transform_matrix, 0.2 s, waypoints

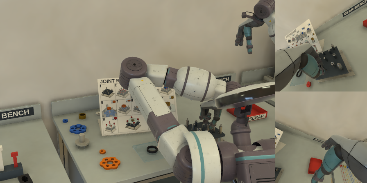R 720 -221 459, 0 0 -100, 100 0 0, 119, tips 21 -13 152, 30 130 154, 6 130 155. L 535 -6 120, 3 3 -100, -87 -50 -4, 0, tips 22 -43 153, 24 -72 155, 9 -55 82. Base. Camera -960 575 959, 91 -14 -39, -14 -99 2
right matrix: 0.000 1.000 0.004 0.720 1.000 0.000 -0.001 -0.221 -0.001 0.004 -1.000 0.459; gripper: 0.119; thumb: 0.021 -0.013 0.152; index: 0.030 0.130 0.154; middle: 0.006 0.130 0.155
left matrix: 0.500 -0.866 0.031 0.535 -0.866 -0.499 0.031 -0.006 -0.012 -0.042 -0.999 0.120; gripper: 0.000; thumb: 0.022 -0.043 0.153; index: 0.024 -0.072 0.155; middle: 0.009 -0.055 0.082
base: 0.000 0.000 0.000

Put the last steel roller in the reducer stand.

left matrix: 0.500 -0.865 0.042 0.537 -0.866 -0.498 0.053 -0.005 -0.025 -0.063 -0.998 0.118; thumb: 0.022 -0.048 0.152; index: 0.025 -0.067 0.154; middle: 0.009 -0.054 0.082
